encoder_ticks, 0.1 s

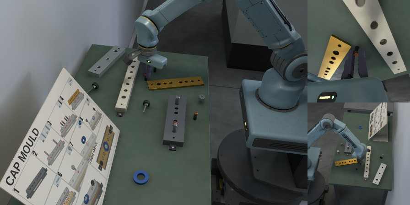R joints -19 38 -25 102 15 52 81, 582 34 31, 3 8 -100, 90 -44 -1, 10. Torso joints 295. Camera 470 983 724, 6 -75 -66, -99 -12 5
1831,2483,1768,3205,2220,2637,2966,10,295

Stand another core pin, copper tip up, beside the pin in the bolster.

1828,2477,1765,3204,2213,2646,2968,0,295
